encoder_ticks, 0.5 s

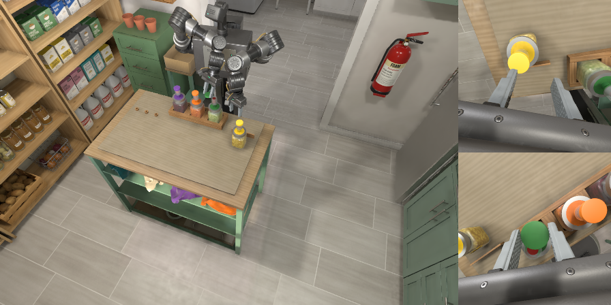R joints 143 -11 -110 101 -69 32 47, 452 15 263, 33 -19 -93, -50 -87 0, 40. L joints 135 15 -129 85 -71 45 -58, 563 204 268, 0 0 -100, -50 -86 0, 52. Torso joints 685. Base. Camera 1609 432 1341, -58 -15 -80, -24 97 -1
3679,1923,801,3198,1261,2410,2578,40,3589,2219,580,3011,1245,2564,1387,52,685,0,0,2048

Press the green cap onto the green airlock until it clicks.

3686,1913,809,3187,1256,2422,2580,36,3590,2219,580,3011,1245,2564,1387,52,685,0,0,2048
